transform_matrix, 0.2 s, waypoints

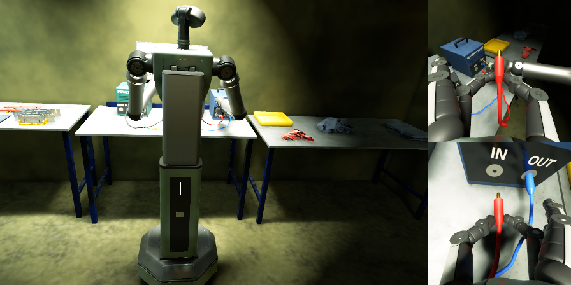R 696 -347 922, 63 -21 -75, 3 -96 29, 11, tips 0 -16 144, 23 78 145, 0 13 146, -23 87 141. L 458 -125 1240, 48 -83 -29, -87 -48 -7, 10, tips 0 14 144, 23 -88 140, 0 -14 146, -23 -86 142. Base. Camera -1479 21 1669, 90 -13 -41, -11 -99 7
right matrix: 0.774 0.034 0.633 0.696 0.211 -0.955 -0.207 -0.347 0.597 0.294 -0.746 0.922; gripper: 0.011; thumb: 0.000 -0.016 0.144; index: 0.023 0.078 0.145; middle: 0.000 0.013 0.146; ring: -0.023 0.087 0.141
left matrix: 0.084 -0.873 0.481 0.458 -0.286 -0.484 -0.827 -0.125 0.955 -0.068 -0.290 1.240; gripper: 0.010; thumb: 0.000 0.014 0.144; index: 0.023 -0.088 0.140; middle: 0.000 -0.014 0.146; ring: -0.023 -0.086 0.142
base: 0.000 0.000 0.000

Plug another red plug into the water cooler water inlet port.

right matrix: 0.772 0.051 0.633 0.715 0.229 -0.952 -0.202 -0.348 0.593 0.301 -0.747 0.919; gripper: 0.000; thumb: 0.000 0.003 0.135; index: 0.023 0.077 0.145; middle: 0.000 -0.014 0.132; ring: -0.023 0.089 0.140
left matrix: 0.101 -0.851 0.515 0.471 -0.301 -0.520 -0.800 -0.132 0.948 -0.074 -0.308 1.232; gripper: 0.000; thumb: 0.000 -0.011 0.132; index: 0.023 -0.088 0.141; middle: 0.000 0.025 0.121; ring: -0.023 -0.088 0.140
